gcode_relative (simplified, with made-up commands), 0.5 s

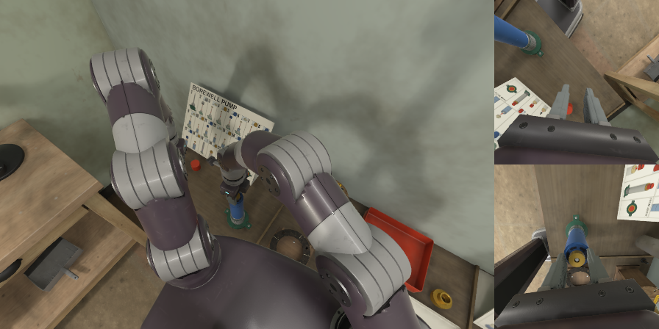R 308 208 224, 0 0 -100, 100 -4 0, 39. L 307 437 248, -14 -7 -99, -42 91 -1, 29. Base. Head 24 56. Camera 7 32 928, 51 23 -83, 41 -91 0

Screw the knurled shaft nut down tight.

T1 G91 G1 X0.2 Y-0.1 Z0.1 A-0.1 B0.1 C54.2 S39.5
